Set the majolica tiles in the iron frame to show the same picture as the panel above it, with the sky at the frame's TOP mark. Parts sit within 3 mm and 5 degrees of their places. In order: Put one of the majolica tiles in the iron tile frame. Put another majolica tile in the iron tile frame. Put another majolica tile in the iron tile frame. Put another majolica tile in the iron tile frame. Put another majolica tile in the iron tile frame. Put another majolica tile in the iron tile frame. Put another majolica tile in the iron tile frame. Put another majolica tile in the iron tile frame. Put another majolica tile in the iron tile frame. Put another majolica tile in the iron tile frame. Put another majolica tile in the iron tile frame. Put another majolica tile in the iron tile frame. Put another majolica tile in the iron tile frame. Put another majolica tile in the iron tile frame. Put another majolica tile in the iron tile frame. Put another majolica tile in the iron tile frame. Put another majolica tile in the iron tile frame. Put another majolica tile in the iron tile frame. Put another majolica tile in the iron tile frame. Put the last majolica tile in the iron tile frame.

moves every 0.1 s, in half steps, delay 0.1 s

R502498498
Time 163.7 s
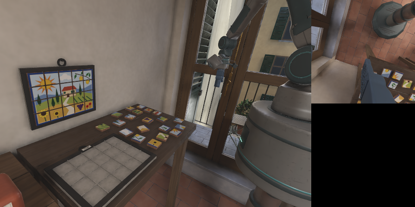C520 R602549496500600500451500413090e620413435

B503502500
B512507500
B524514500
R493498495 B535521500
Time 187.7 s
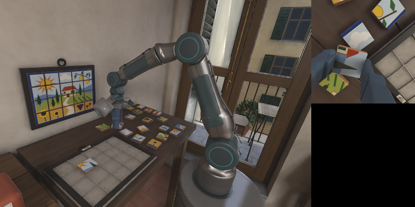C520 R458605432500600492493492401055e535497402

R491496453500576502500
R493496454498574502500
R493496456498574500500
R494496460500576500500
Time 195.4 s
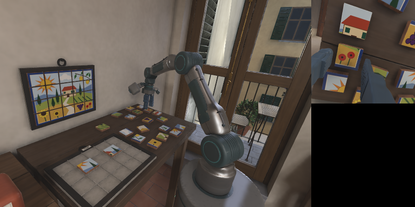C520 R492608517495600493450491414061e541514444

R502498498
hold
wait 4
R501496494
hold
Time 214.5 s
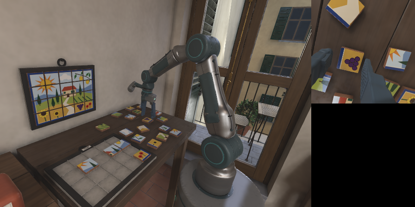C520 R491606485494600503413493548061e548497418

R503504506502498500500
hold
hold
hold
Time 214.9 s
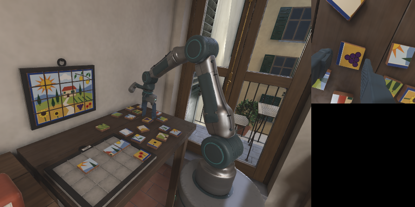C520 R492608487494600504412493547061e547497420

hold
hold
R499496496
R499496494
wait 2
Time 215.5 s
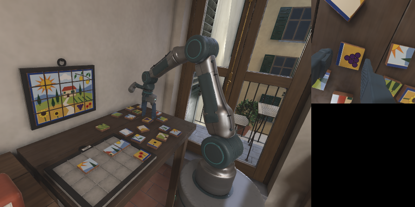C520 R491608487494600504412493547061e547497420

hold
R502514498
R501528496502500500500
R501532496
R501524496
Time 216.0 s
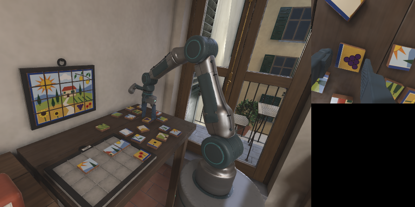C520 R492611487494600504412493547061e547498420

R502512498
hold
hold
R502498498500500500490
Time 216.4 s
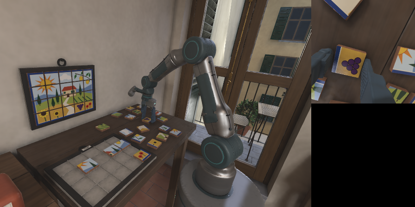C520 R491614486494600505412493547061e546499421

hold
hold
hold
R500492498
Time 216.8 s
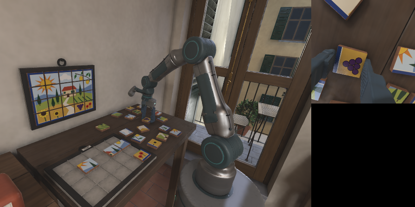C520 R492615486494600505412493547055e546499422

R500470498500500500494
R501448496
R502452489
R500472482500502500500
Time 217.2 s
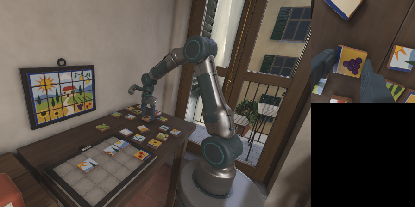C520 R491610486494600505412493547055e547497420

R497486462
R494490440
R493490414500502500500
R494492399
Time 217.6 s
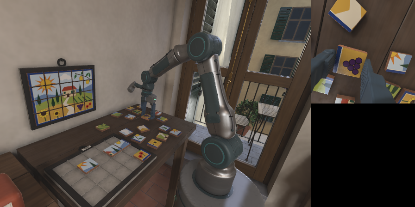C520 R491606480494600505413492548055e549495414

R493494391
R493496389498500498500
R493498389498502498500
R493496389
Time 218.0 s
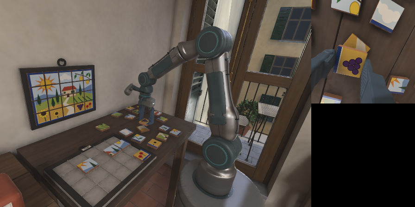C520 R489605459495600505413493549055e554490403

R493496389
R493496391
R493496391496502499500
R491496392
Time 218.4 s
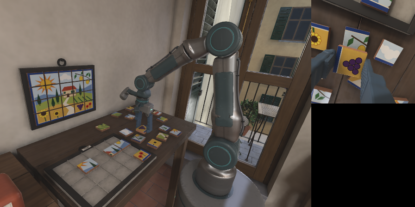C520 R488605436495600506414493550055e559488394

R491496390
R493496389498502500500
R493496389
R493498391
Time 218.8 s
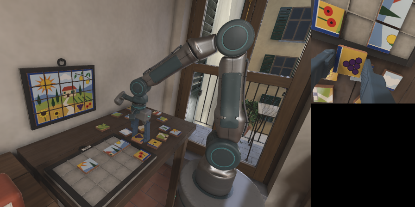C520 R486605414495600505414493551055e563487388

R494498395496500499500
R493498400496502499500
R494500416
R495504434
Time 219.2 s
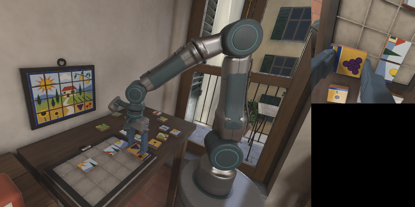C520 R484605393496600504415494552055e565487384

R497504456
R499504474498502500500
R500502488
R501500496
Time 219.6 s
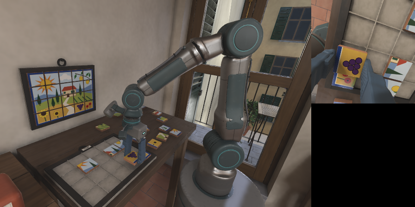C520 R483606383496600504415495553055e563487383

R502498498
R502498500
hold
hold
hold
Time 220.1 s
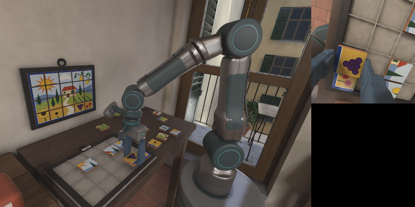C520 R483606382496600503416495553055e563487383

hold
R505498503
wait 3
R502508500
R502520502
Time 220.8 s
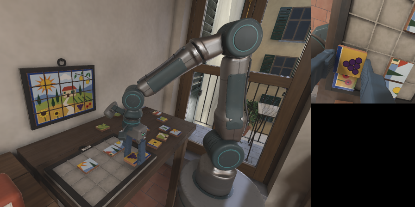C520 R483606382496600503416495553055e563487383

R502522502
R502514500
R502508500
R502504500
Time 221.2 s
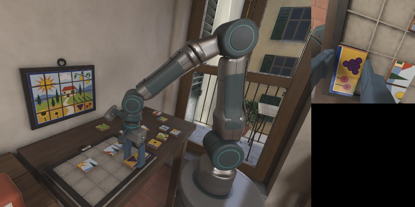C520 R483610382496600503416495553055e560487383

R502502502
hold
hold
hold
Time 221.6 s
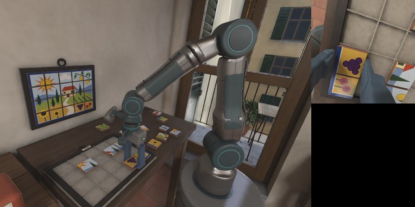C520 R483612383496600503416495553055e560487383

R502498500500500500510
R502498500500500500506
hold
hold
hold
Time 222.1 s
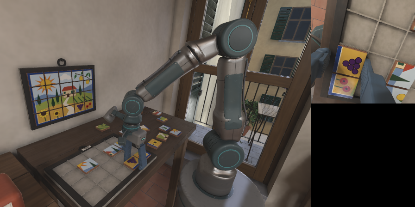C520 R483612382496600503416495553064e559487383

hold
R502486502
R500462502
R501452504
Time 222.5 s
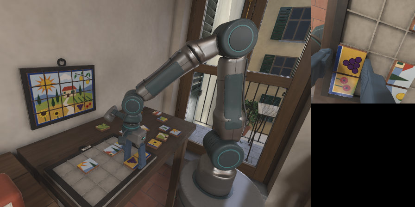C520 R483610383496600503416495553061e560487383

R506462509500498500500
R513480524500498500500
R522488540500498502500
R534494559500498502500
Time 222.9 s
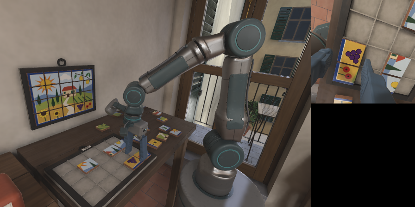C520 R484604386496600503415495552061e565487383

R543498573500498502500
R544502581502498502500
R547504583502498502500
R547504583502496502500
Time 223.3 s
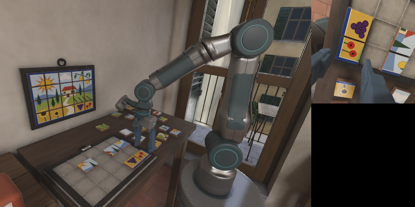C520 R492604401494600503414493551061e572486384

R547506583
R541508575504498499500
R537512564504498499500
R528512548
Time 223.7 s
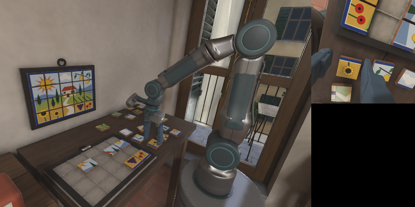C520 R501605417493600504413493549061e576486384

R518512529502498502500
R509508515
R505504505502498500500
R502500502
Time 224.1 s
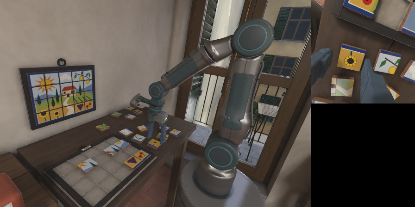C520 R504608422493600504413492548061e575486384

hold
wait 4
R500498498
hold
hold
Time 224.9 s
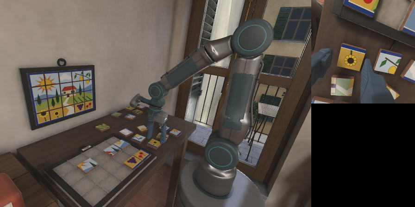C520 R504608422493600505412492548061e575486384

hold
R500506502
R500514502
R500520502
R502518500
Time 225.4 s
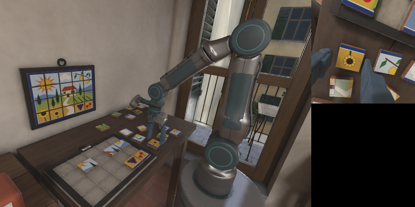C520 R504610423493600505412492548061e573486385

R502518500
R502518500
R502512500
R502504498500500500490
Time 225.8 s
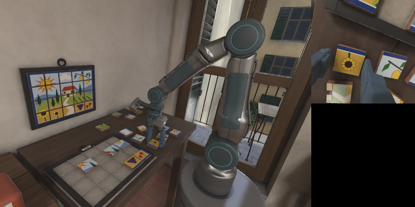C520 R504614423493600505412492548061e570486387

hold
R502498500
hold
R502494500
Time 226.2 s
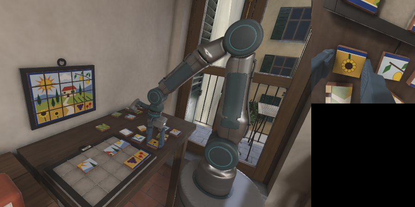C520 R504615423493600505412492548055e570486387

R500472500500500502494
R500448498
R498452490500494500500
R492472481500486498500
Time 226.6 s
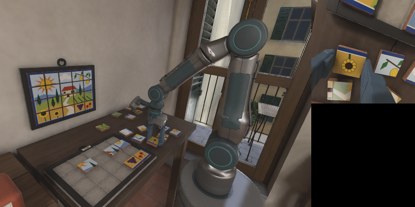C520 R504610423492600505413491548055e574486385

R478486461500474500500
R470490439500462500500
R458492412500450500500
R447494394498442500500
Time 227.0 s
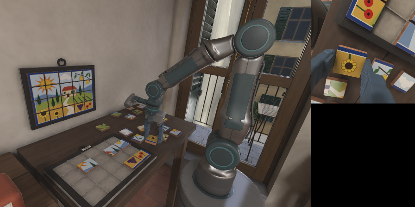C520 R500606416492600504406491532055e576486384

R442496383496440501500
R442496379496440503500
R444496379496440503500
R446496380496440501500
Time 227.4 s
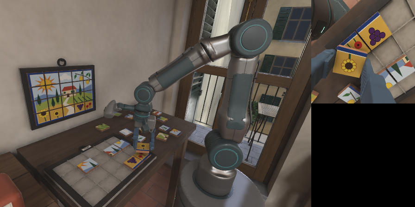C520 R488605393492600501401492491055e571486384

R448496380496440501500
R450496381496440501500
R456498388496440501500
R460500398496440501500
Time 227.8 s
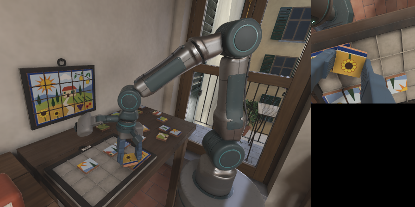C520 R478605369492600498413492451055e560487381

R467500417496444501500
R477502435496452501500
R488504458496468501500
R493504475498482500500
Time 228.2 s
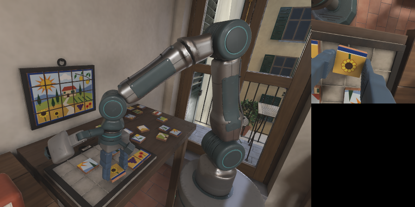C520 R470605351494600494438492422055e551490376

R498502488498490500500
hold
R502498500
hold
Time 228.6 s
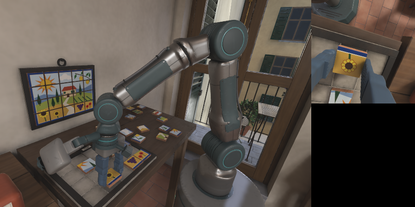C520 R469606348495600492446490416055e549490375

hold
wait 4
R504508499502498500500
R504518499
R502520500
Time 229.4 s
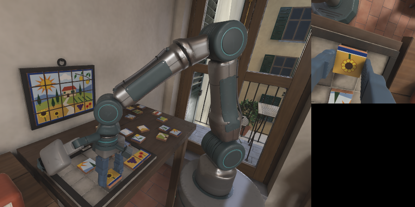C520 R469608347495600493447491416055e548490375

R502512500
R502506502
R504504501
R502502502
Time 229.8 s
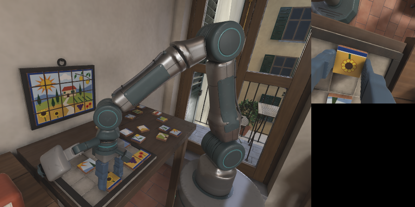C520 R469611347495600493447491416055e546491374

hold
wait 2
R504498499500500500510
R504498499500500500506
hold
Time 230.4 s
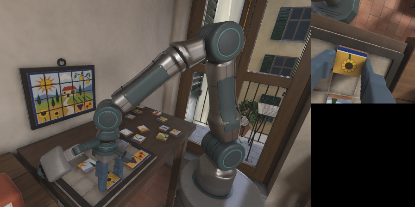C520 R469611347495600493447491416055e546491374

R502496502
R502484502
R502462500
R502452502
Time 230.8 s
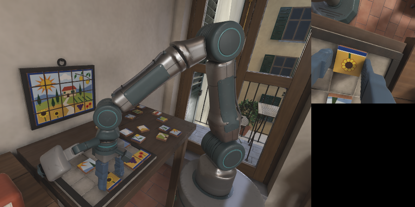C520 R469610347495600493447491416061e546491374

R504462507
R511478524
R519486543
R531490565
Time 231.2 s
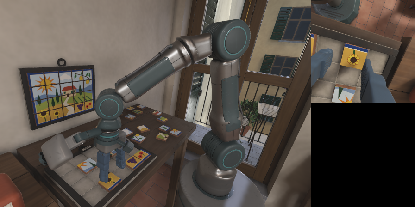C520 R470603350495600493447491416061e551490376

R539496584
R547498595502502500500
R549500596
R553500596
